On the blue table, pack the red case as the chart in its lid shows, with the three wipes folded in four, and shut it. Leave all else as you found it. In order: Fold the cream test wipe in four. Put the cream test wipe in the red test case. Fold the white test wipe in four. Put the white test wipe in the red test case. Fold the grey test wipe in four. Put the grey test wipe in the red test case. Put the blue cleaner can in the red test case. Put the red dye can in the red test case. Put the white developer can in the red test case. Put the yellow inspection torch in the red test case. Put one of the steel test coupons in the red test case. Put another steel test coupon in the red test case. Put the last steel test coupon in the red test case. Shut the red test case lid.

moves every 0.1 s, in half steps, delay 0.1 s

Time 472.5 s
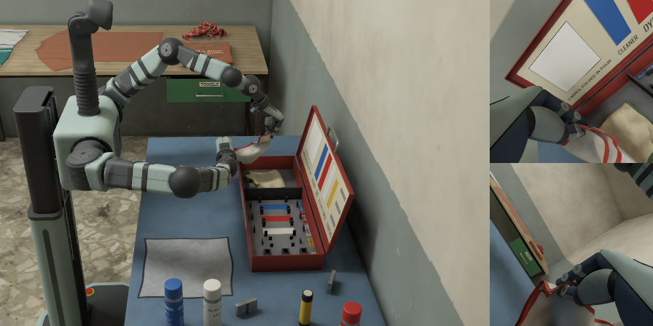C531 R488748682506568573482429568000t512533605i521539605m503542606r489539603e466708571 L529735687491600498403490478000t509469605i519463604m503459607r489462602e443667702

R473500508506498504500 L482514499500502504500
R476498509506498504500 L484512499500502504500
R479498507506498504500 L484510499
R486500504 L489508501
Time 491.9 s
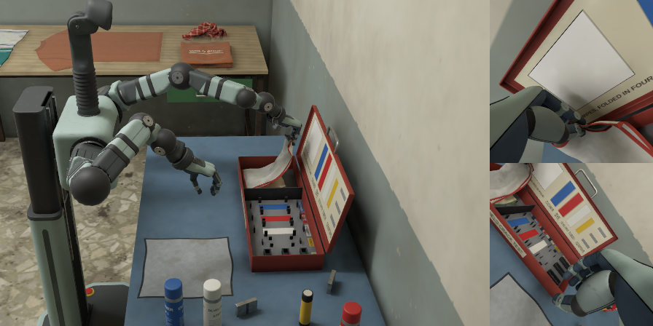C531 R479724586509600501598491517023t512521605i517557605m503557605r489557602e416685528 L549742689509599504410510458000t510469605i519463604m503459607r489462602e453683690

L499486503499502498500
L499484503501502497500
L498486501501500497500
L500486500
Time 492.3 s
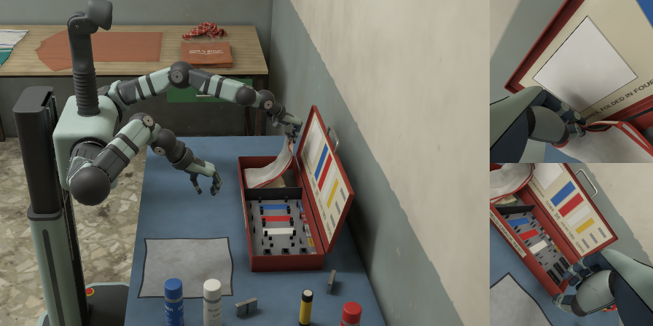C531 R479724586509600501598491517023t512521605i517557605m503557605r489557602e416685528 L549740689510599505409511459000t510469605i519463604m503459607r489462602e453682690

L501486502501500497500
L499492503
hold
hold
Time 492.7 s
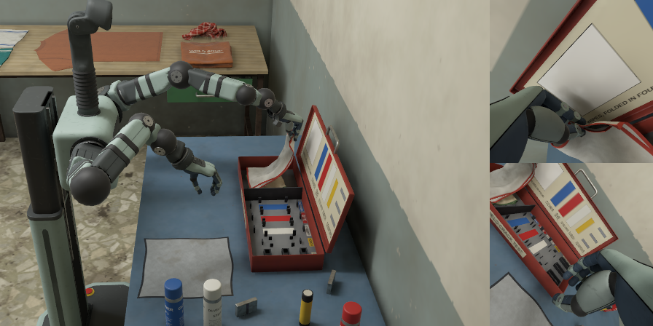C531 R479724586509600501598491517023t512521605i517557605m503557605r489557602e416685528 L550738689511599505410513459000t510469605i519463604m503459607r489462602e452682689

L496498502
hold
hold
hold
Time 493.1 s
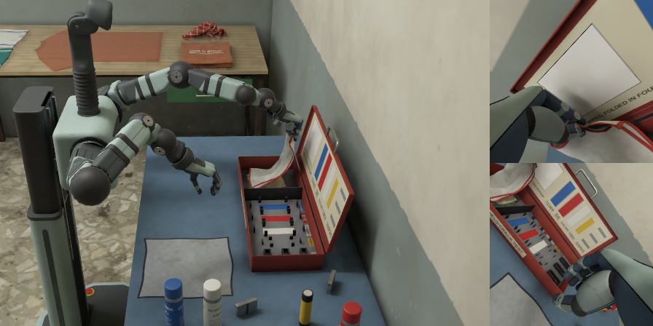C531 R479724586509600501598491517023t512521605i517557605m503557605r489557602e416685528 L550738689511599505410513459000t510469605i519463604m503459607r489462602e452682689

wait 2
L496506502
L496512502500502500500
L496516502
L496516502499502498500
L496518500
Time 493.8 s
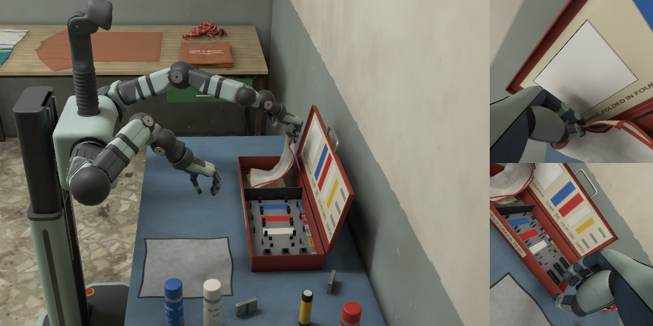C531 R479724586509600501598491517023t512521605i517557605m503557605r489557602e416685528 L550740688511599505409512460000t510469605i519463604m503459607r489462602e453682690

L494518501500502500500
L494518501502502499500
L493518499501502497500
L491520500501504497500e504506514
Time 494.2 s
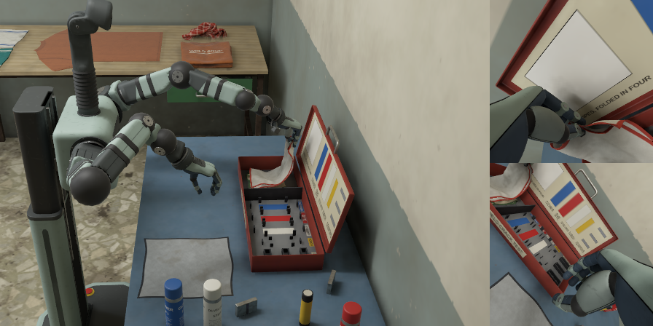C531 R479724586509600501598491517023t512521605i517557605m503557605r489557602e416685528 L549745688512599505409513461000t510469605i519463604m503459607r489462602e453682691

L489520501500504496500
L485520500500504496500
L481518498502504495500
L478518499502504495500
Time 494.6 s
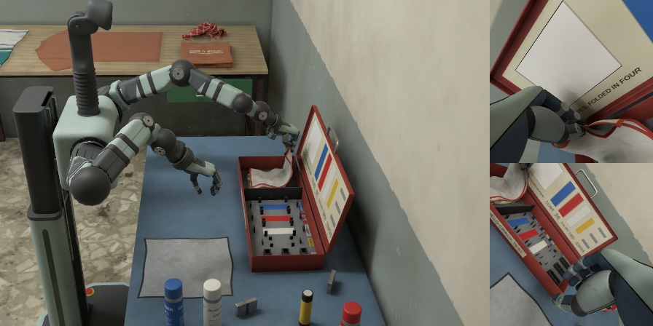C531 R479724586509600501598491517023t512521605i517557605m503557605r489557602e416685528 L547749688515599505408516464000t510469605i519463604m503459607r489462602e453682694

L477518498502504495500
L477516498502504495500
L477516498502504495500
L477514498500502496500
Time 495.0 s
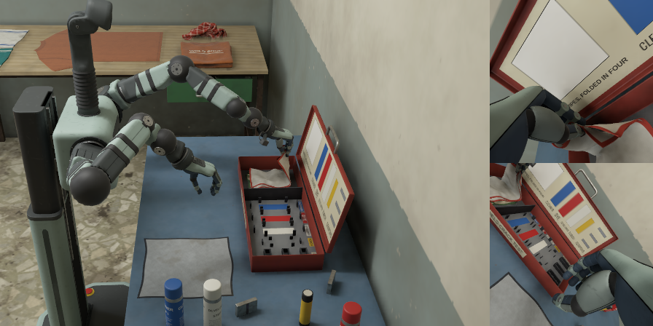C531 R479724586509600501598491517023t512521605i517557605m503557605r489557602e416685528 L543754687519598507408520467000t510469605i519463604m503459607r489462602e452679696

L475514498500502496500
L473514499502504495500
L473512499502504495500
L475510498502502495500
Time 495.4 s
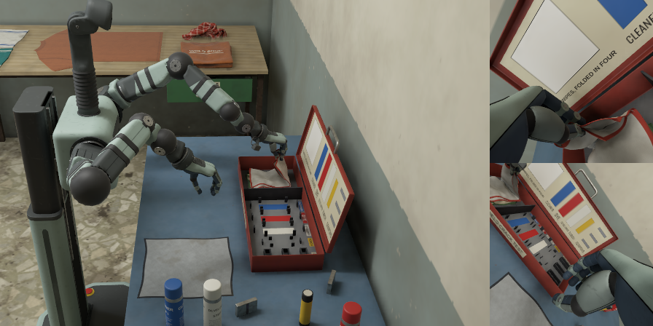C531 R479724586509600501598491517023t512521605i517557605m503557605r489557602e416685528 L538757686523597507408524470000t510469605i519463604m503459607r489462602e450677697

L475510498500502496500
L475510498500504496500
L475510498503504497500
L476510500503502497500
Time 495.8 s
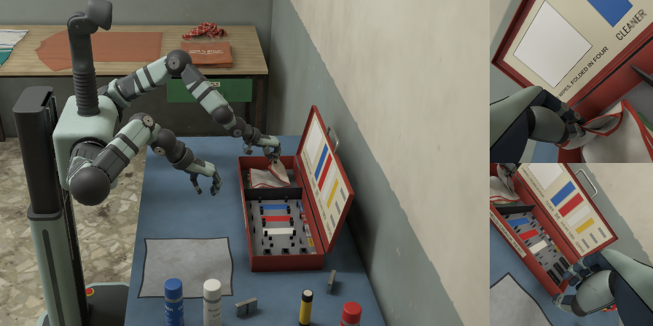C531 R479724586509600501598491517023t512521605i517557605m503557605r489557602e416685528 L533760685527596507408528472000t510469605i519463604m503459607r489462602e449675698

L478508499500502496500
L479508498500502496500
L479508498501502497500
L479508498501502497500
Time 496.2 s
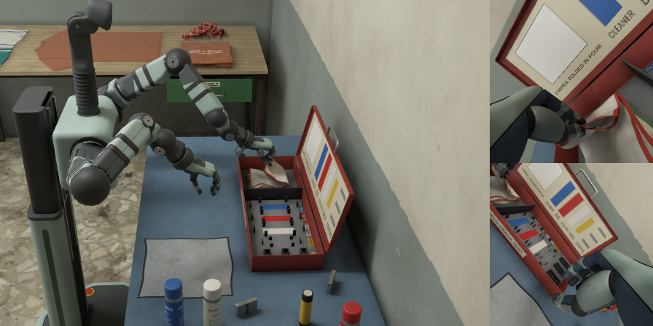C531 R479724586509600501598491517023t512521605i517557605m503557605r489557602e416685528 L529762685530595508409531474000t509469605i519463604m503459607r489462602e449674698

L482506499501502497500
L482506499501502497500
L485504500501502497500
L491502500
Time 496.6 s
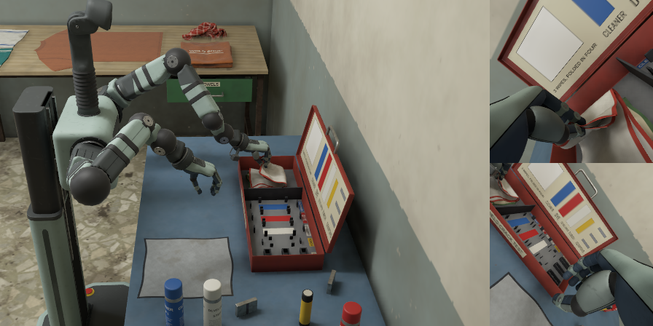C531 R479724586509600501598491517023t512521605i517557605m503557605r489557602e416685528 L525763684532594509409533476000t509469605i519463604m503459607r489462602e448674697

L496500502
hold
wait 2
L496500502
L491504500499500498500
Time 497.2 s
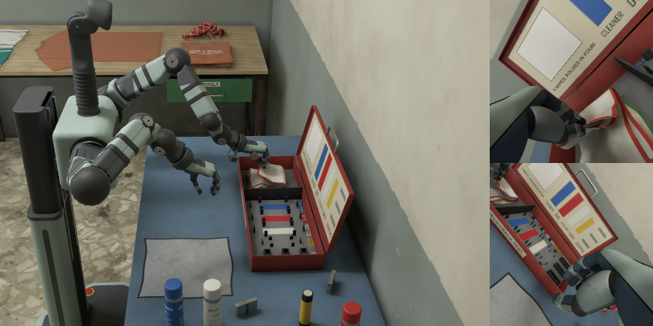C531 R479724586509600501598491517023t512521605i517557605m503557605r489557602e416685528 L524764684532594509409534476000t509469605i519463604m503459607r489462602e448674697

L488506499499502498500
L489506501
L488504503
L487506501500502500500
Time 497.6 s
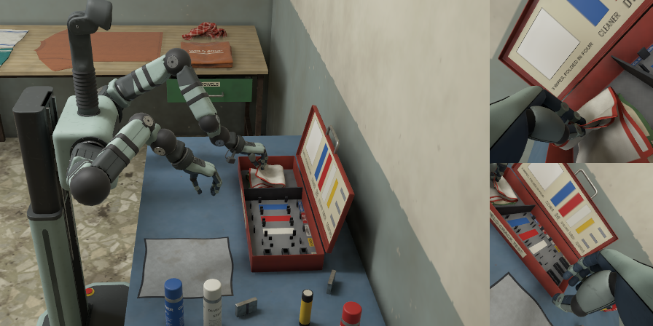C531 R479724586509600501598491517023t512521605i517557605m503557605r489557602e416685528 L522765684533594508409534477000t509469605i519463604m503459607r489462602e449674697

L488504499
L489506501
L489506501
L489506501500502500500
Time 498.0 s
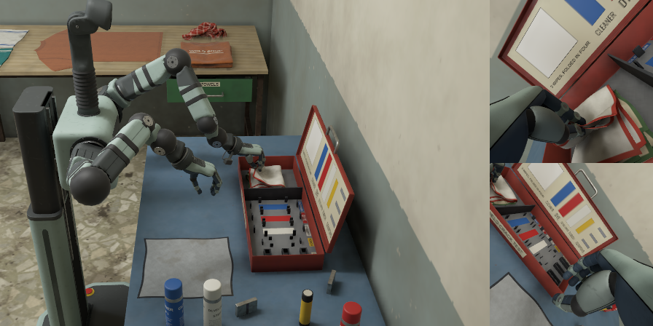C531 R479724586509600501598491517023t512521605i517557605m503557605r489557602e416685528 L520767683533594508409534478000t509469605i519463604m503459607r489462602e449674697

L488504499
L487504501
L489506501499502498500
L491504500
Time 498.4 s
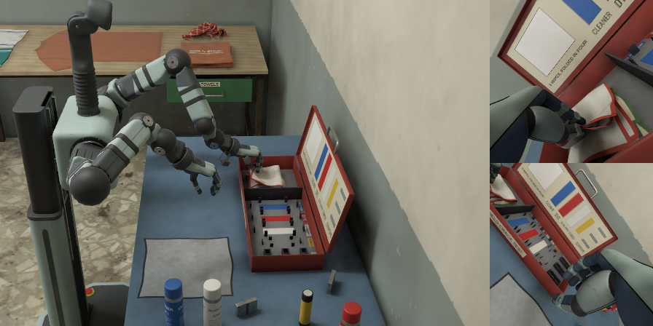C531 R479724586509600501598491517023t512521605i517557605m503557605r489557602e416685528 L518768683534594507408534479000t509469605i519463604m503459607r489462602e449674697

L494502501
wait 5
Lt504486495i498503498m501504496r500499500
Lt504495498i499495501m500496499r500493500
Lt503505499i501485502m500486500r500485500
